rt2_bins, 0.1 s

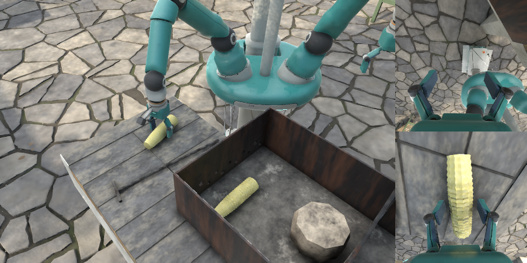R 428 -422 28, 0 0 -100, -45 -89 0, 68. L 419 290 321, 0 0 -100, 0 -100 0, 96. Camera 1269 -205 864, -71 -6 -70, -8 100 -1

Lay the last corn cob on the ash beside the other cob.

0 128 128 127 128 128 128 65 128 128 128 128 128 128 0
